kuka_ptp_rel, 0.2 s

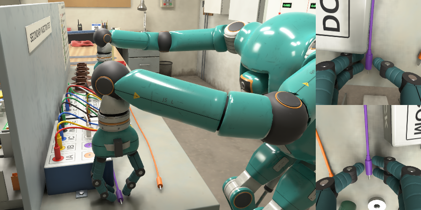R joints 90 64 -48 74 80 -99 33, 607 -325 820, -3 0 -100, 100 -8 -3, 12, tips 0 -16 145, 12 14 146, -12 14 147. L joints 90 56 -41 68 72 -103 29, 628 308 820, -1 1 -100, -100 -5 1, 14, tips 0 16 146, 12 -15 147, -12 -15 147. Torso joints 365. Base. Camera 667 805 1189, -22 -91 -34, -97 23 1

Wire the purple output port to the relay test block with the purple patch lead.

R: PTP_REL {A1 -0.33, A2 -0.18, A3 -0.07, A4 -0.13, A5 -0.20, A6 0.40, A7 -0.08}
R: GRIP(12.8)
L: PTP_REL {A1 -0.27, A2 -0.13, A3 -0.05, A4 -0.06, A5 -0.15, A6 0.31, A7 -0.04}
L: GRIP(13.9)
